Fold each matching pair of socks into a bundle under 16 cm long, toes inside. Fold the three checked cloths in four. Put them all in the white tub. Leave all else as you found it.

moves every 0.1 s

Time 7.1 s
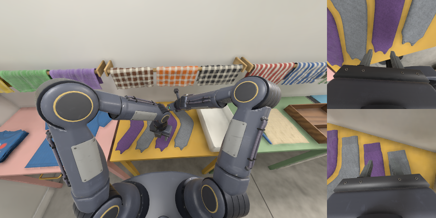C549 R514656392469575559589500546052e568556312 L499657328500600500594500465052e453544292 E497549

R473525520503497501500 L501525501501503500500
R471524520502497501500 L501525501500503500500
R472523520502498502497 L500524502500503500496
R473521518503498501500 L500522501500503500500
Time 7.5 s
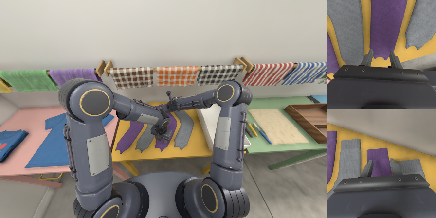C549 R502667401466572560587500549049e564568324 L499668329500600500592500460048e457548299 E497549

R479519516503499501500 L500519501500502500500
R484512511502499501500 L500514500
R490507506 L500508500501501500500
R495502502 L500503499
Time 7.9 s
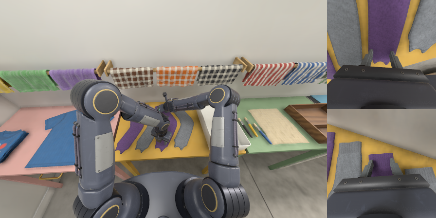C549 R496672405464571561586500550049e561578330 L499673329499600500591501458048e460551302 E497549

hold
hold
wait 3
R500499498 L500499499
hold
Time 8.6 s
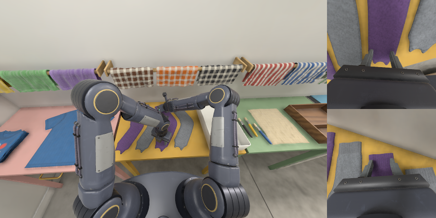C549 R496672405464571561586500550049e561578331 L499673329500600501591501458048e461551302 E497549

hold
R500499499 L500499499
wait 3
R499500500 L499501499
R499501500 L499502499
R499501500 L499503499
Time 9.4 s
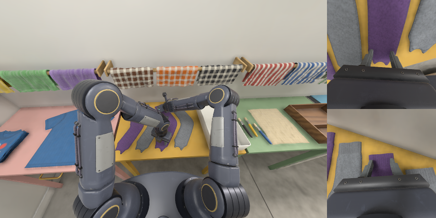C549 R496672406464571561586500550049e561578331 L499674329500600501591501458048e461552302 E497549

R499501500 L500502499
R499501501 L500502499
R499501501 L500502499
R499501500 L500502499
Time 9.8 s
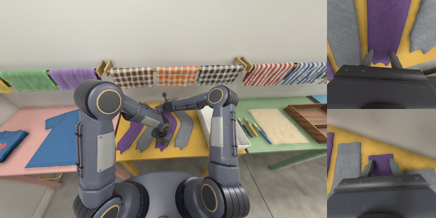C549 R496673406464571561586500550049e561579331 L499675329499600500591501459048e462552303 E497549

R499501500 L500502499
R499501500500499500497 L500502499
R499501501 L500502499
R498501501 L500503499
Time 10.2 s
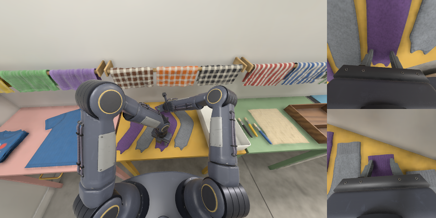C549 R495673407464571561586500551048e560579332 L499676329500600501591501458048e462553303 E497549

R498501500501500500509
R499501500
R500501500 L500502499
R499502501
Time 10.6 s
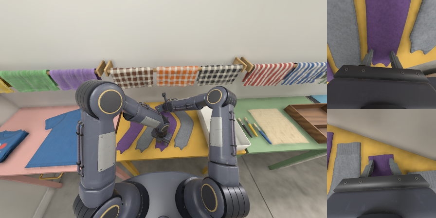C549 R495674408464570561586500551048e560581333 L499676329500600501591500458048e462553304 E497549

hold
hold
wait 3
R500502499499500500494 L499502499500500500494
hold
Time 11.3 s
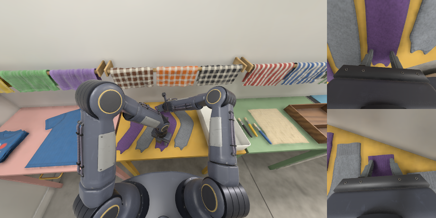C549 R495674408464571561586500551048e560581333 L499676329500600500591500458048e462553304 E497549

hold
R500502500
hold
hold
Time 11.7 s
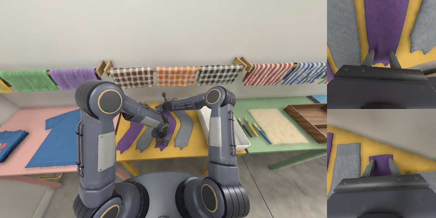C549 R495674408464571561586500551042e559581333 L499676329500600501591500458042e462553304 E497549

R499503499500501500494 L500502499500500500494
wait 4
R500503499
hold
hold
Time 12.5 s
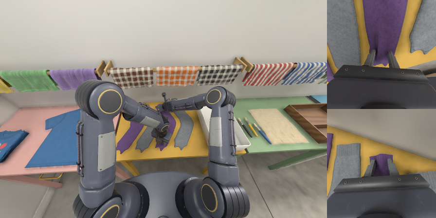C549 R495674408464570561586500550036e560581333 L499676329500600500591500458036e462553304 E497549

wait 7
R499504499
hold
R500503499
hold
hold
hold
R500504499
hold
hold
hold
R500503499
hold
hold
R500504499
hold
hold
R500503499
hold
hold
R500504499
hold
hold
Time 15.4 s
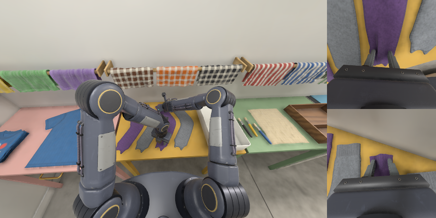C549 R495674408464570561586500550036e560581333 L499676329500600500591500458036e462553304 E497549

hold
R500503499
hold
hold
hold
R500504499
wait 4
R500503499
hold
hold
R500504499500500499494 L499502499500500500494
hold
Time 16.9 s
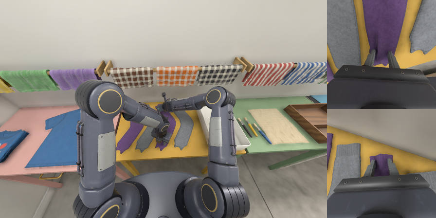C549 R495674408464570562586500551036e560581333 L499676329500600500591500458036e462553304 E497549

L499502499500500500494
R500503499499500500500
hold
hold
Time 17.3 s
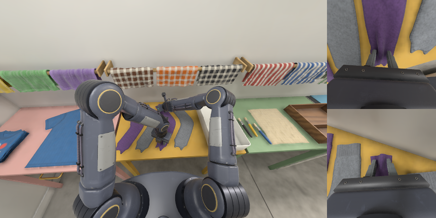C549 R494674408464570561586500551030e560581333 L499676329500600501591500458030e461553304 E497549

R500504499
hold
hold
hold
hold
hold
hold
hold
hold
R501503499
hold
R500504499
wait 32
R501503499500500499494 L500503499500500501493
hold
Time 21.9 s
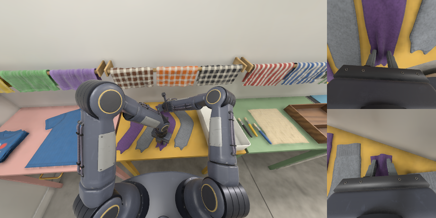C549 R494674408464570562586500551030e560581333 L499676329500600501591500458030e462553304 E497549

R500504499499500500500 L499502499
R500504499499500500500
L499502499
hold
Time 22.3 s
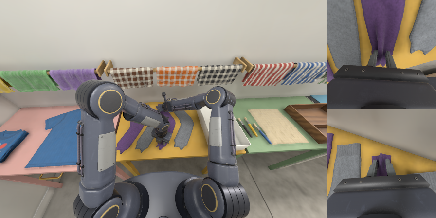C549 R494674408464570561586500551024e560581333 L499676329500600501591500458024e462553304 E497549

R501504499500500499493 L499502499500500500494
hold
hold
R501504499499500500500 L499503499
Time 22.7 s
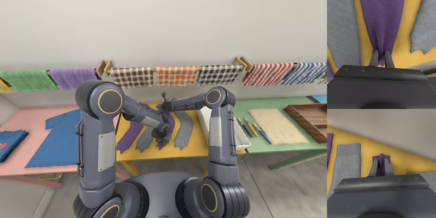C549 R494674408464570562586500551018e560581333 L499676329500600501591500458018e462553304 E497549

R501504499499500500494 L499503499500500500494
L499502499
hold
R500504499
R500504499499500499496 L499502499499500501496
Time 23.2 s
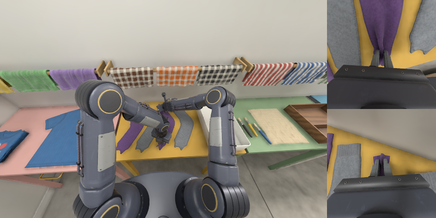C549 R494674409463570561586500551012e560581333 L499676329500600501591500458012e462553304 E497549

hold
R501504499 L499502499500500500497
hold
R501504499500501500495
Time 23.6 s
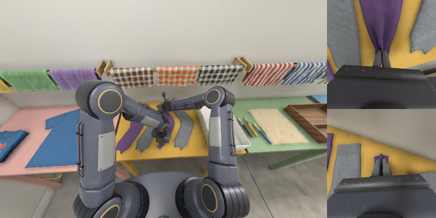C549 R494674409464570561586500551007e559581333 L499676329500600500591500458004e462553304 E497549

L499503499
hold
R501504499499500499500 L499502499500500500490
hold
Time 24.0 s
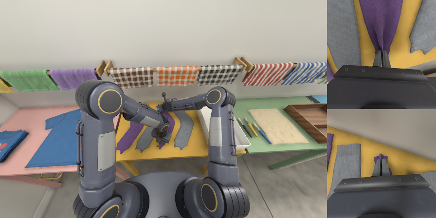C549 R494674409464570561586500551004e560581333 L499676329500600500591500458003e462553304 E497549

hold
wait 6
R501501498 L499499497
R501496496 L500494495
R500487492 L500486492
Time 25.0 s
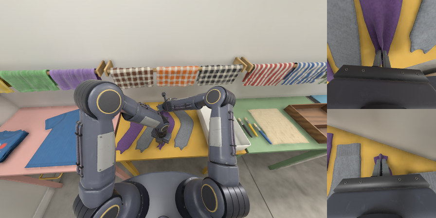C549 R495673408464571561586500551004e559580332 L499675328500600500591500458003e461552303 E497549

R500478489 L501478490
R500474488 L500475488
R500473488 L501473488
R500473488 L501474488499500501500
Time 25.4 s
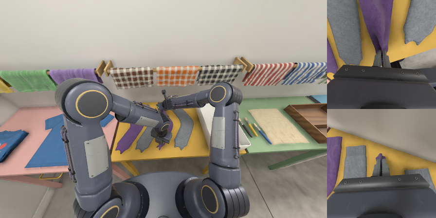C549 R495664404464571561586500551004e559571327 L500665324500600501591500458003e457547296 E497549

R500474488 L500474488
R496475488 L496474487
R491473487 L492473487
R484474486 L485475486
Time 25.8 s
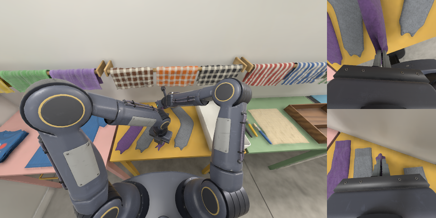C549 R493653399464571561586500551004e559562320 L498654319499600500591501458003e451542287 E497549

R480475487 L480475487
R477481489 L477480489500499500500
R476486492 L476487492
R475493495 L475493495
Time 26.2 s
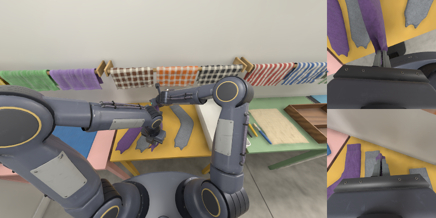C549 R484644394464571561586500551004e556559318 L489645315500600500591500459003e440539277 E497549

R474497497 L475498496
R474499498500500500500 L474500497
R473499498 L473500497
R470499497 L470499498
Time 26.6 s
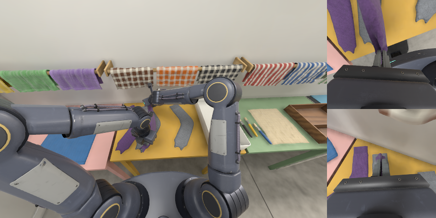C549 R474644394464571561586500551004e548561319 L480645314500600500591500459003e434538271 E497549

R470500497 L470499498
R471500497 L471499497
R475499498 L474500497
R482499498 L482500498
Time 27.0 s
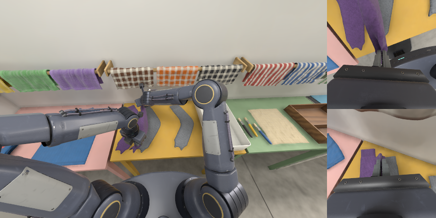C549 R461644393464571561586500551004e540564321 L466645313500600500591500459003e428538264 E497549

R489500499 L489499499
R495499499 L495499499
hold
hold
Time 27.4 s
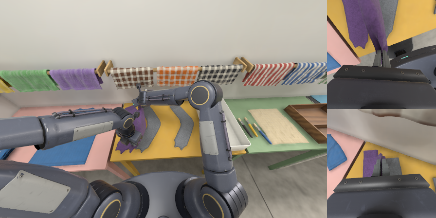C549 R458644393464571561586500551004e538565321 L463645313499600500591500459003e427538263 E497549

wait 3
R501499500 L502500499
hold
hold
L501499499
hold
R501500499
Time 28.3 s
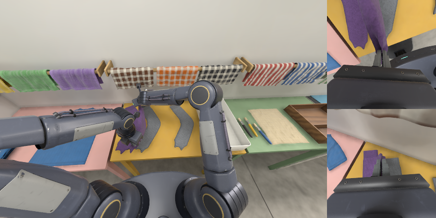C549 R458644393464571561586500551004e538565321 L463645313499600500591500459003e427538263 E497549

R501501501 L500501502
R500502504 L499503505
R498505509 L498506509
R496508511 L496509512500501500500
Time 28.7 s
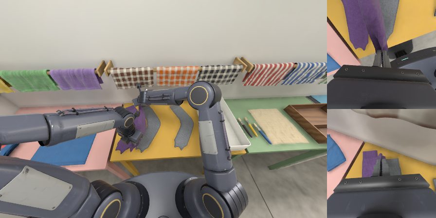C549 R457645395464571561586500551004e537567323 L463646315499600500591500459003e428538266 E497549

R495509513 L494512514
R493510512 L493513513
R492512511 L492513511
R491514509 L490514509
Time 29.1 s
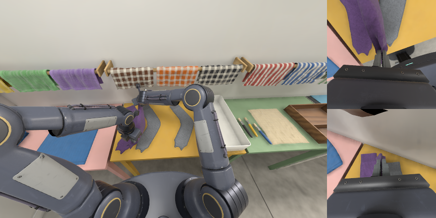C549 R454650400464571561586500551004e534573326 L460652321500600499591500458003e430539273 E497549

R489514507 L488515507
R486514506 L487515506
R485515505 L486515505500500499500
R484515503 L485515504
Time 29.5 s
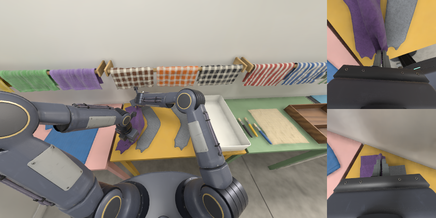C549 R449657403464571561586500551004e528580329 L454659324500600499591500458003e430541278 E497549

R484516502 L484515503
R485515502 L484515502
R485515501 L484515500
R485514500 L485514500
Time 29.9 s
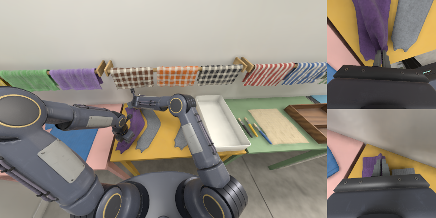C549 R442664404464571561586500551004e521587329 L447665325501600499591499458003e428543283 E497549

R485514499 L485515500
R485514499 L485514500
R486513499 L486513499
R488511499 L488510499
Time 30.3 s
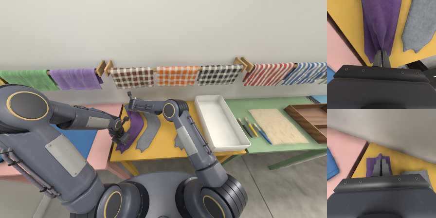C549 R435670404464571561586500551004e515594329 L440672325501600499591499458003e427546287 E497549

R492507499 L492507499
R495503499 L495504498
L498502499
R500499499 L500500499
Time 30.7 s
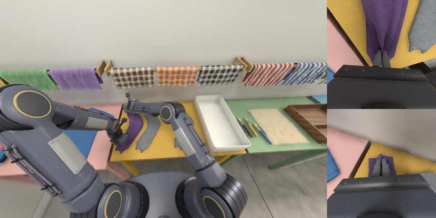C549 R433672404464571561586500551004e513597329 L438674325501600500591499458003e426547289 E497549

hold
hold
R501501499 L501501499
R501503499500500500516 L501503499500500500517
hold
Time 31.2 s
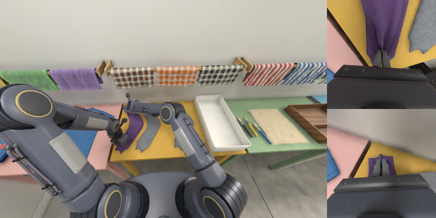C549 R433673404464571561586500551004e512598329 L438674325501600500591499458003e426547289 E497549

hold
hold
R501501499
hold
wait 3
